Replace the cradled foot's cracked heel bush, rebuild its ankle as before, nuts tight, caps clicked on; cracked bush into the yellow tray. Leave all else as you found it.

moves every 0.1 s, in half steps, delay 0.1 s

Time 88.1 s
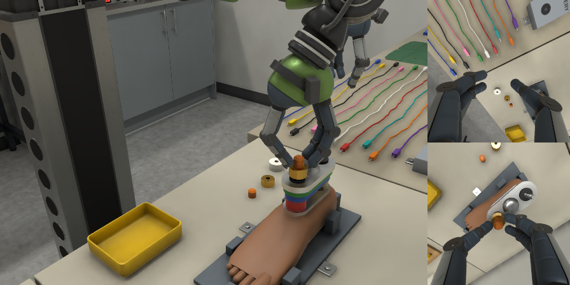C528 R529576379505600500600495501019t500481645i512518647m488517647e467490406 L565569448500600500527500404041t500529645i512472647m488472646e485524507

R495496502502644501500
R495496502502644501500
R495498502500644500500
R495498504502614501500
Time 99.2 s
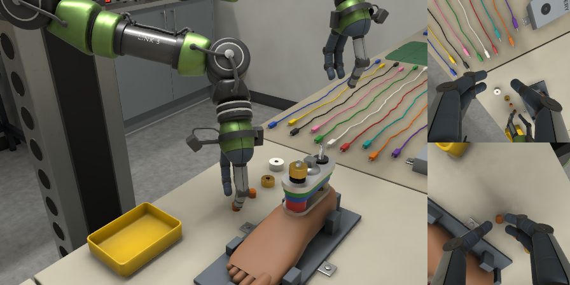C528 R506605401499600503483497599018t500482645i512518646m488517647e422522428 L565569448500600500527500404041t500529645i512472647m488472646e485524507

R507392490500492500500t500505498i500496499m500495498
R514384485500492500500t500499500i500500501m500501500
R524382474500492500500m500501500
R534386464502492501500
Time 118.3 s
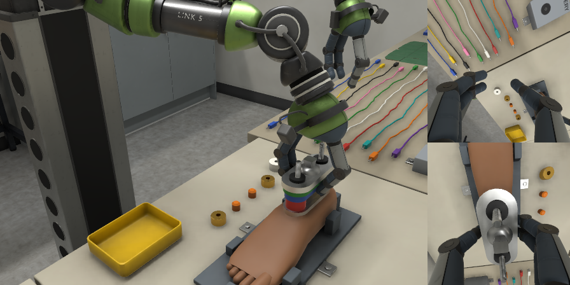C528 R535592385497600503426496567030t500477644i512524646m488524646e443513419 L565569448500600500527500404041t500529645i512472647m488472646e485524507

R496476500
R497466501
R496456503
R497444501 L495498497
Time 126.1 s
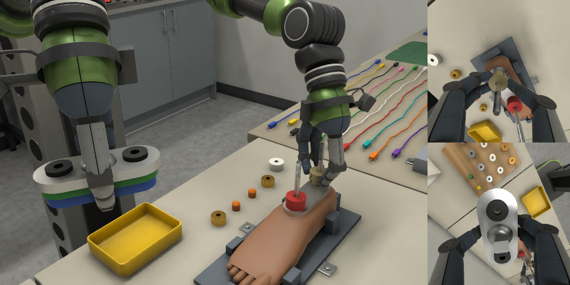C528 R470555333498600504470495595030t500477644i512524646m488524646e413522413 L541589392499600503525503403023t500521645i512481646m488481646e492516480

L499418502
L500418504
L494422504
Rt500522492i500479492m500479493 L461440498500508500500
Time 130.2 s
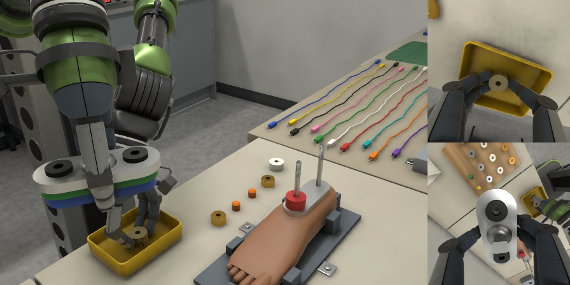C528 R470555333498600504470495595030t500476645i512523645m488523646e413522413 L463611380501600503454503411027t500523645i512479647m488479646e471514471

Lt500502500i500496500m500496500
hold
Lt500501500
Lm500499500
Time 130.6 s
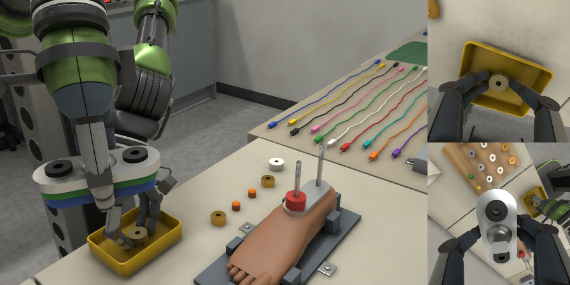C528 R470555333498600504470495595030t500476645i512523645m488523646e413522413 L463611380501600503454503411035t500527645i512474647m488475646e471515471

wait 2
L501492503
L501482503
L500468504
L500454504
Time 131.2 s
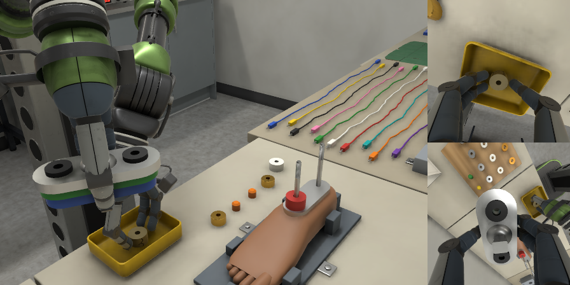C528 R470555333498600504470495595030t500476645i512523645m488523646e413522413 L463609380501600503454503411035t500527645i512474647m488475646e471515473

L500446504
L505444507t500503500i500497500m500497500
L528450525
L554462548
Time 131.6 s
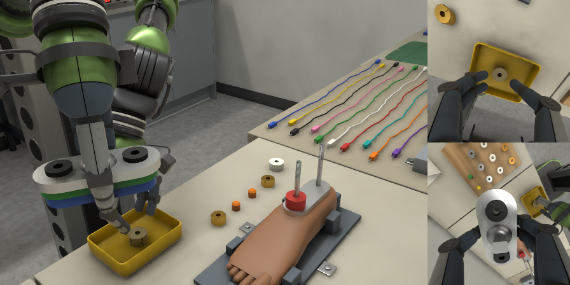C528 R470555333498600504470495595030t500476645i512523645m488523646e413522413 L465600381501600503454503411039t500529645i512472647m488473646e471518478

L581474570
L596482585
L602488590
L604492591
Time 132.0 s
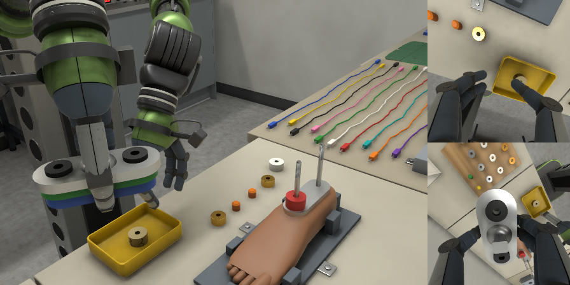C528 R470555333498600504470495595030t500476645i512523645m488523646e413522413 L479597394501600502454503411041t500530645i512471647m488472646e475522492

L604494591
L605496589
L605498589
L605500589
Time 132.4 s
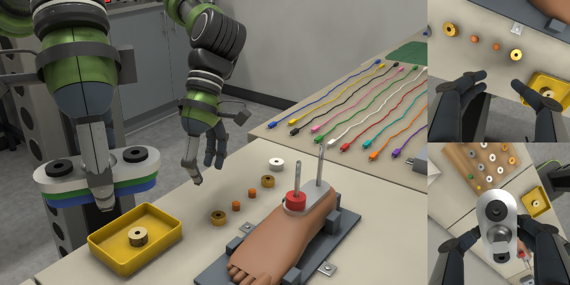C528 R470555333498600504470495595030t500476645i512523645m488523646e413522413 L497596408501600502454502411041t500530645i512471647m488472646e475524503

L604502591
L602504590
L599506587
L595506582
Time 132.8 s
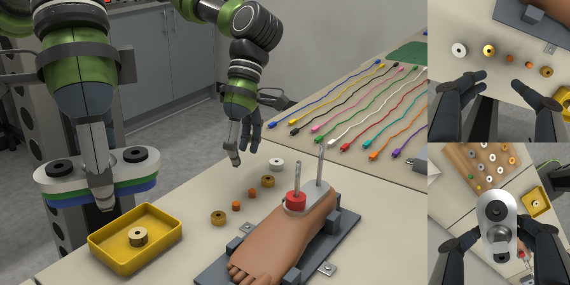C528 R470555333498600504470495595030t500476645i512523645m488523646e413522413 L515597423501600502454502411041t500530645i512471647m488472646e475525509

L583508571
L567510561
L549512545
L534512531
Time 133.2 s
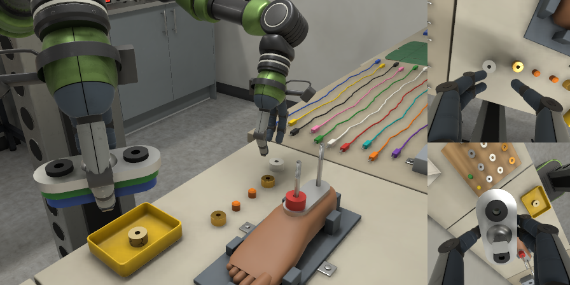C528 R470555333498600504470495595030t500476645i512523645m488523646e413522413 L527599434501600502454502411041t500530645i512471647m488472646e476525510

L518510518
hold
hold
L499498502
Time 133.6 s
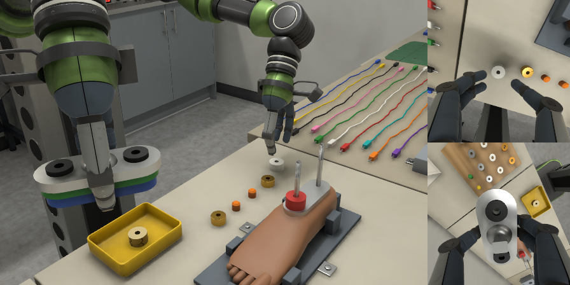C528 R470555333498600504470495595030t500476645i512523645m488523646e413522413 L530600436501600503454503411041t500530645i512471647m488472646e477525509

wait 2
L499524502
L501546503
L500556504
L501550503
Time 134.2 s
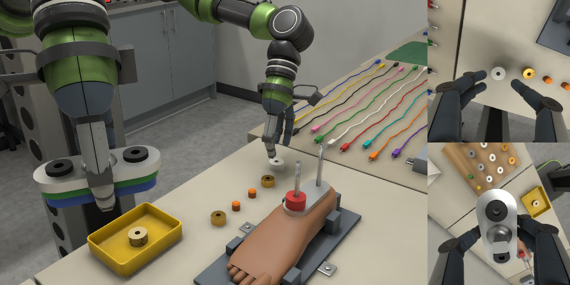C528 R470555333498600504470495595030t500476645i512523645m488523646e413522413 L530605436501600503454503411041t500530645i512471647m488472646e478525508

L500536504
L498526504
L498516504
L499510502
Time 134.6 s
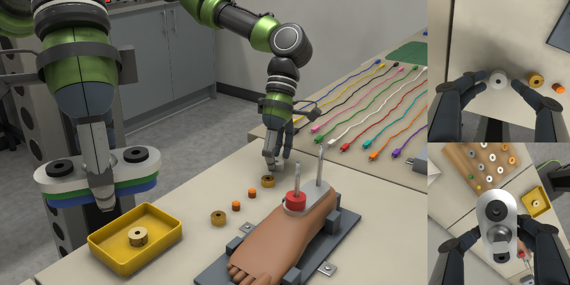C528 R470555333498600504470495595030t500476645i512523645m488523646e413522413 L530611436501600503454503411041t500530645i512471647m488472646e479524507

L499506502
hold
hold
Lt500497500i500504500m500503500
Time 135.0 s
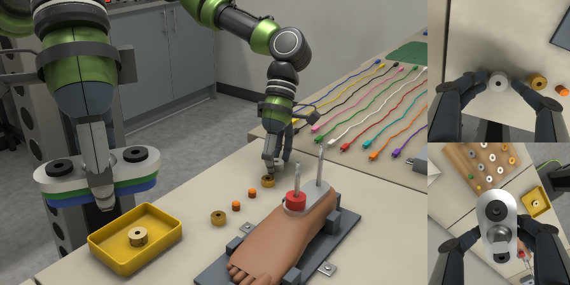C528 R470555333498600504470495595030t500476645i512523645m488523646e413522413 L530612436501600503454503411041t500530645i512471647m488472646e479524507

Lt500489500i500512500m500511500
Lt500489500i500511500
Lt500497499i500503499m500502499
Lt500501500i500503500m500499500
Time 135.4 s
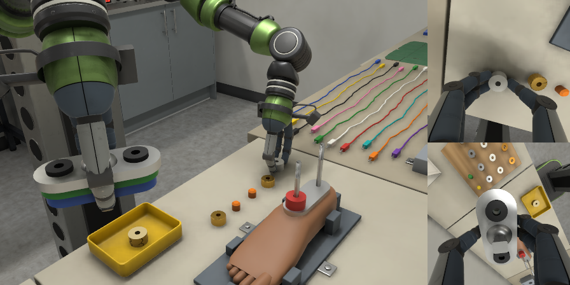C528 R470555333498600504470495595030t500476645i512523645m488523646e413522413 L530612436501600503454503411025t500522645i512480647m488479646e479524507

Lt500496499i500504499m500503499
Lt500490498i500508498m500508499
Lt500490497
Lt500493498m500506499
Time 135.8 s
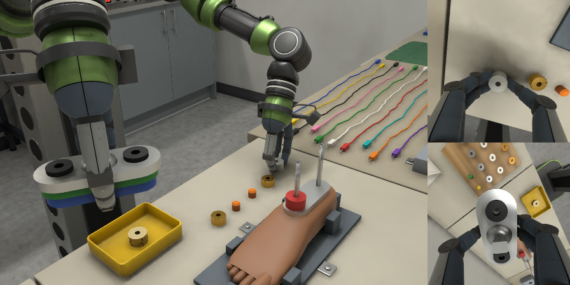C528 R470555333498600504470495595030t500476645i512523645m488523646e413522413 L530612436501600503454503411023t500520645i512481647m488480646e479524507

Lt500492498i500507498m500507498
hold
hold
L499490502
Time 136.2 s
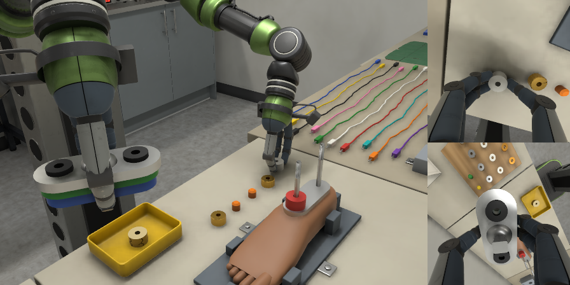C528 R470555333498600504470495595030t500476645i512523645m488523646e413522413 L530612436501600503454503411023t500520645i512481646m488480646e479524507

L499480502
L499464502
L499446502
L499420497
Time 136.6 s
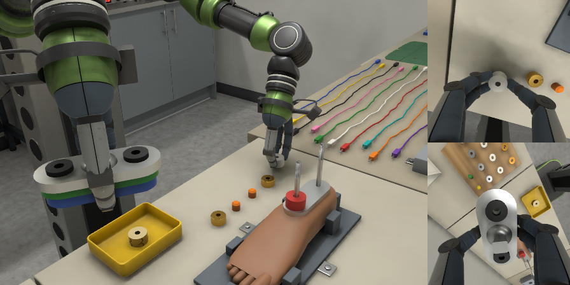C528 R470555333498600504470495595030t500476645i512523645m488523646e413522413 L530607436501600503454503411023t500520645i512481646m488480646e478525508

L502398492
L505380478
L508374462t500491497i500508498m500508498
L513378439t500490496i500509497m500509497
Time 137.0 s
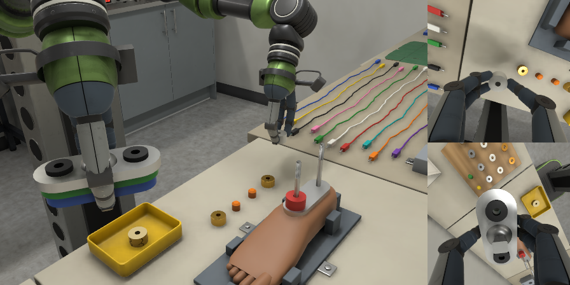C528 R470555333498600504470495595030t500476645i512523645m488523646e413522413 L531589433502600502454503411023t500520645i512482647m488480646e477525509

L519390420t500488496i500510497m500510497
L524408400
L527426386t500489496
L529446378
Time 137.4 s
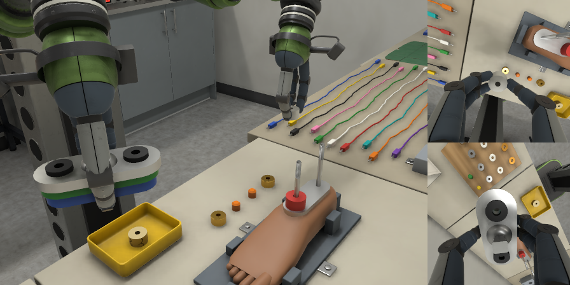C528 R470555333498600504470495595030t500476645i512523645m488523646e414522413 L535573417502600503454503411022t500520645i512482647m488480646e486522497

L528462379
L524478391
L520490407
L515498431
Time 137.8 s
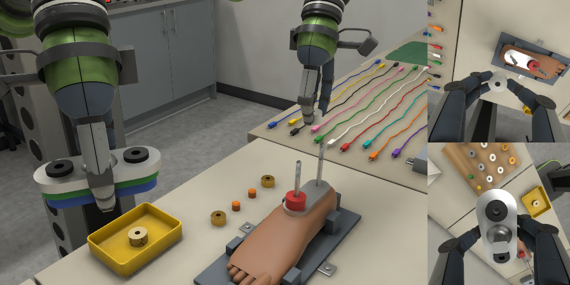C528 R470555333498600504470495595030t500476645i512523645m488523646e413522413 L539568398501600503454503411022t500520645i512482647m488480646e495516482

L508500453
L506500476
L502500492
hold
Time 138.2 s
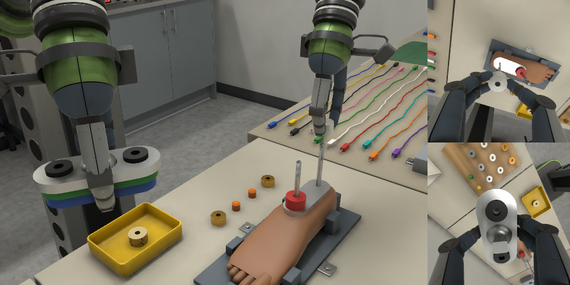C528 R470555333498600504470495595030t500476645i512523645m488523646e413522413 L541568391501600503454503411022t500520645i512482647m488480646e498513477

hold
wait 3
L501512503
L501522503
L501526503
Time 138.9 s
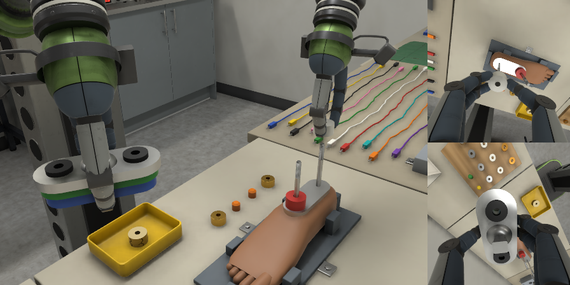C528 R470555333498600504470495595030t500476645i512523645m488523646e413522413 L541569391501600503454503411022t500520645i512482647m488480646e498513477

L501522503
L500518504
L498516504
L498512504
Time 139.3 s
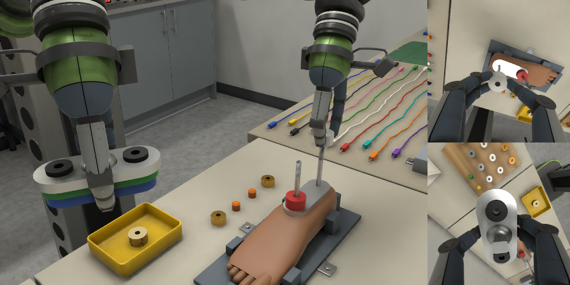C528 R470555333498600504470495595030t500476645i512523645m488523646e413522413 L541574391501600503454503411022t500520645i512482647m488480646e498513476

hold
hold
hold
L499508502
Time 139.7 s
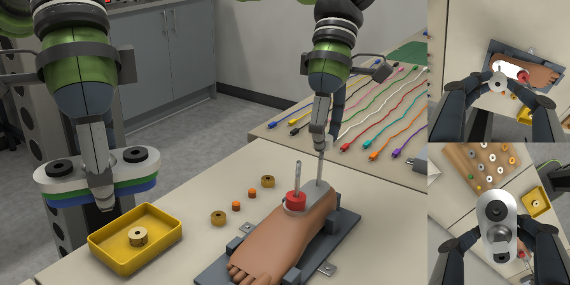C528 R470555333498600504470495595030t500476645i512523645m488523646e413522413 L541575391501600503454503411022t500520645i512482647m488480646e498513476

L499522502
L499550502
L498572504
L498576504
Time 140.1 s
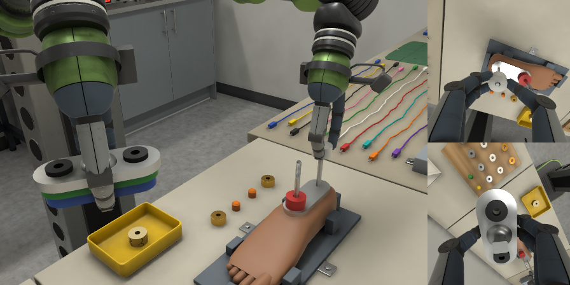C528 R470555333498600504470495595030t500476645i512523645m488523646e413522413 L541582391501600503454503411022t500520645i512482647m488480646e499512476

L500566504
L499548502
L498534504
L499522502
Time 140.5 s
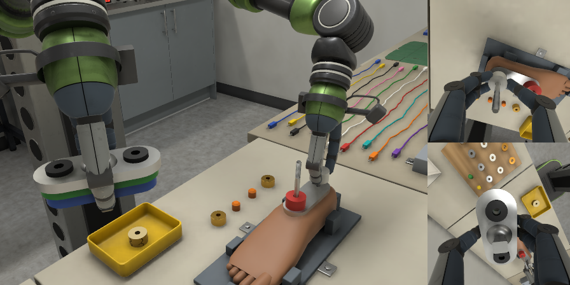C528 R470555333498600504470495595030t500476645i512523645m488523646e413522413 L541592391501600503454503411022t500520645i512482647m488480646e500511473

L498514504t500492497i500507497m500508497
Lt500497499i500502499m500503499
Lt500501500i500499500m500499500
Lt500502500i500498500m500498500
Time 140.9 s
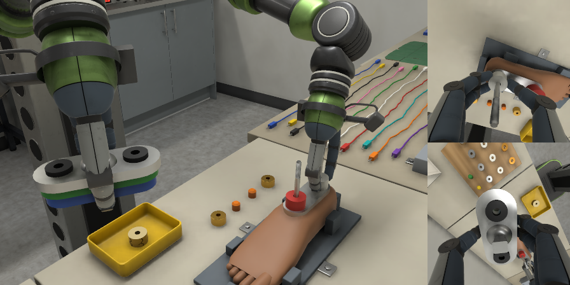C528 R470555333498600504470495595030t500476645i512523645m488523646e413522413 L541594391502600503454503411024t500521645i512481646m488480646e501510473

Lt500503500i500497500m500496500
Lt500504500i500496500m500496500
Lt500504500i500494500m500496500
hold
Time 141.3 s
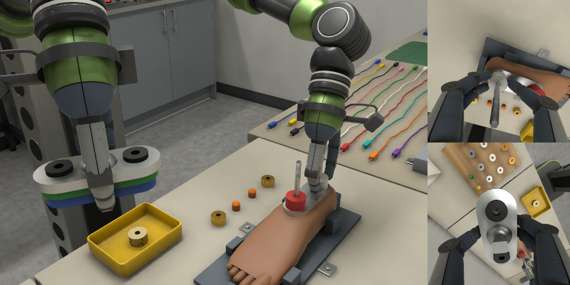C528 R470555333498600504470495595030t500476645i512523645m488523646e413522413 L541594391501600503454503411032t500525645i512477647m488475646e501510473

Li500497500
L501492503
L501480503
L501456503
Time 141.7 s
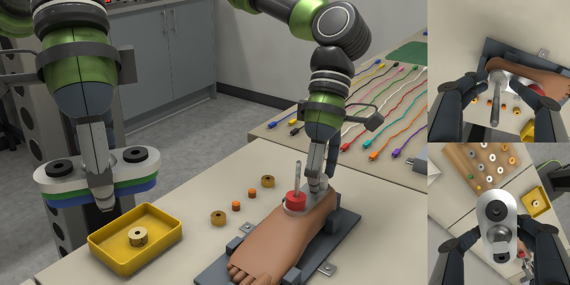C528 R470555333498600504470495595030t500476645i512523645m488523646e413522413 L541593391501600503454503411035t500527645i512474647m488474646e500510473

L498432504
L498412504
L498410504
L498424504
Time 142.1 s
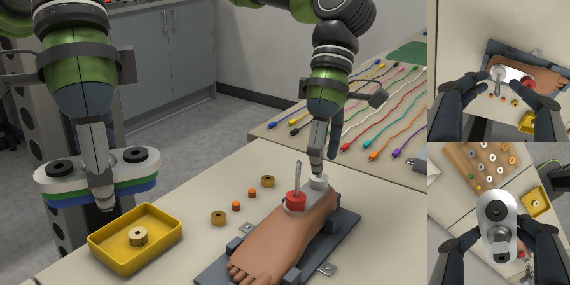C528 R470555333498600504470495595030t500476645i512523645m488523646e413522413 L541581391502600502454503411036t500527645i512474647m488474646e498513476

L500444504
L500460504
L498468504
Rt500522493m500479492 L498478504
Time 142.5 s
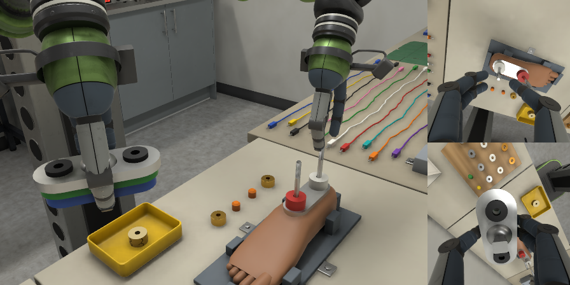C528 R470555333498600504470495595030t500476645i512523645m488523646e413522413 L541572392502600503454503411036t500527645i512474647m488474646e498513477

hold
hold
hold
Rt500524491
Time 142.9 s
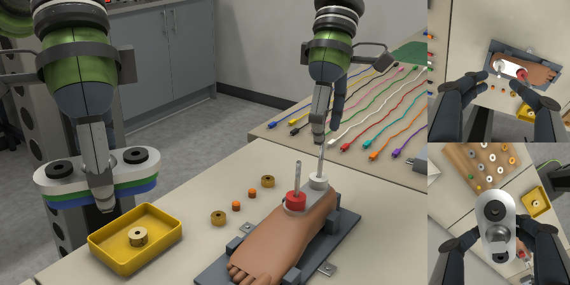C528 R470555333498600504470495595030t500475645i512522645m488522646e413522413 L541571392501600503454503411036t500527645i512474647m488474646e498513477

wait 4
R514498516498498499500 L509492522500492500500i500501500
R530500529498494499500 L519486546500482500500t500496499i500504499m500504499
R552502547498488499500 L533486580498470499500t500499500i500502500m500501500
R567502559500484500500 L543488605498462499500t500494499i500505499m500505499
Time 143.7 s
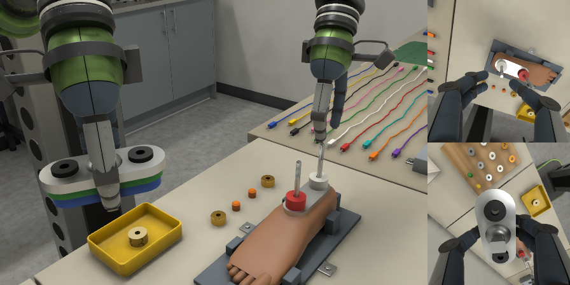C528 R473556335499600504468496595030t500475645i512522645m488522646e414522414 L543570395501600503459503409032t500525645i512476646m488475646e497515481

R579506570500482500500 L549494624497456501500t500502501i500499501m500499501
R586506573500482500500 L553494630497452501500t500501501m500499501
R590508575498480499500 L554498631497450501500
R588510574498480499500 L554500631498450499500i500499500
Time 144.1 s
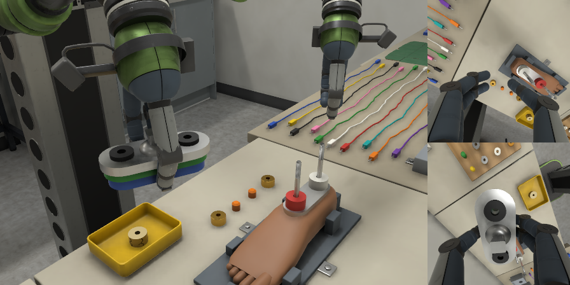C528 R486557346498600503459496591030t500475645i512522645m488522646e417522416 L551569415500600501484501401032t500525645i512476647m488476647e492521495

R588512574501480498500 L553500628498452499500
R588512574501480498500 L550500622500454500500
R588512574501480498500 L544500608500458500500
R588514574500480500500 L537502591500464500500
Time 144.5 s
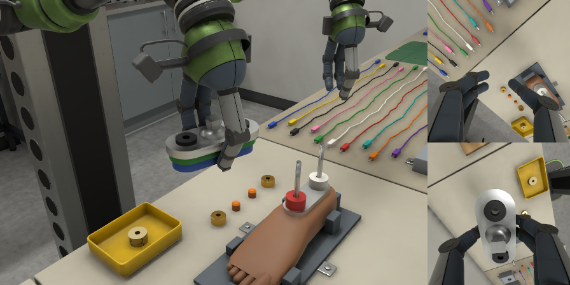C528 R501560358498600503448496585030t500475645i512522645m488522646e422521417 L560569436500600500512500401033t500525645i512476647m488475647e487523504

R589516572498480499500 L527502570500474500500
R586518573498480499500 L517500549500482500500
R584520572501480498500 L511500528
R583522571501480498500 L503498513
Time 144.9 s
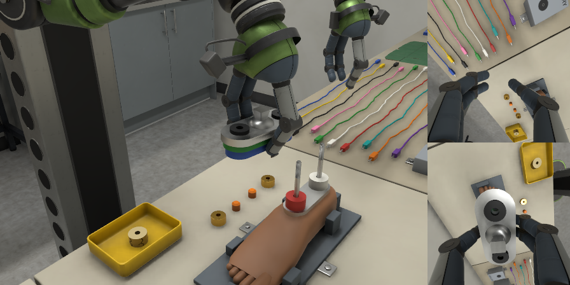C528 R517563371497600502438497579030t500475645i512522645m488522646e430519418 L565569448500600499527499404033t500525645i512476647m488475647e485524507

R577526564501482498500
R568528560500482500500
R554528548500486500500
R542528537501488498500
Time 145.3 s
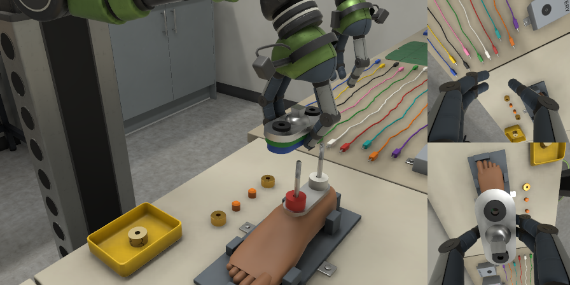C528 R530568381497600502430496572030t500475645i512522645m488522646e438516420 L566570449500600500528500404033t500525645i512476647m488475647e485524507

R526528524501492498500
R515522514499494497500
R505514507
hold
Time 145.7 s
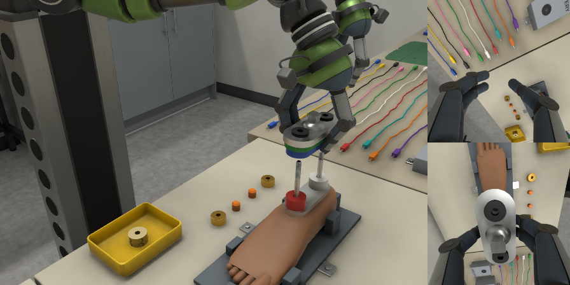C528 R535573385497600502427497568030t500475645i512522645m488522646e440514420 L566570449500600500528500404033t500525645i512476647m488475647e485524507

R497500501500498500500 L497498501
hold
hold
hold
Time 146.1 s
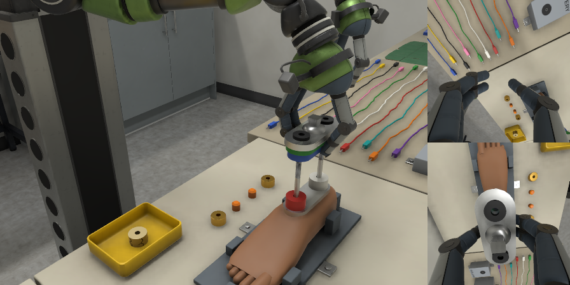C528 R535574386497600501426497567030t500475645i512522645m488522646e440514420 L566570449500600500528500404033t500525645i512476647m488475647e485524507

hold
hold
L496498498
hold
Ri500482493m500481493
L496498500
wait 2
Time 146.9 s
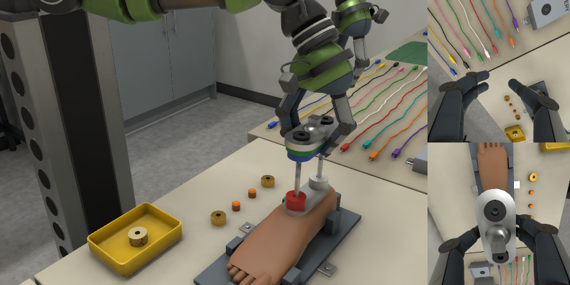C528 R535574386497600501426497567030t500475645i512522645m488522646e440514420 L565570448500600500528500404033t500525645i512476647m488475647e485524507

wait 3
R498500499499500497500
R498506499
R498508499
R497508501
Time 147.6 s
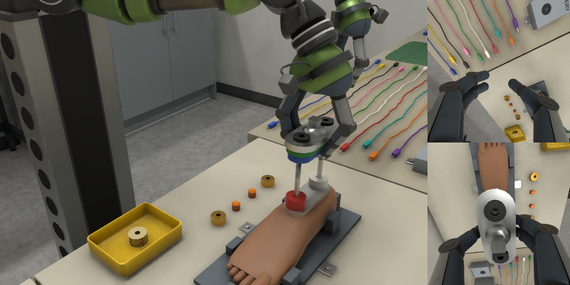C528 R535575385498600501426497567030t500475645i512522645m488522646e440515420 L565570448500600500528500404033t500525645i512476647m488475647e485524507

R498508499
R497508501
hold
hold
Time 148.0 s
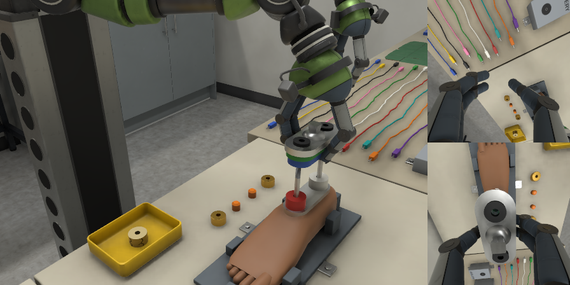C528 R535577385498600501426498567030t500475645i512522645m488522646e440514420 L565570448500600500528500404033t500525645i512476647m488475647e485524507

R497498501
hold
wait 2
R497504501501500498500
R496512498502500496500t500525490
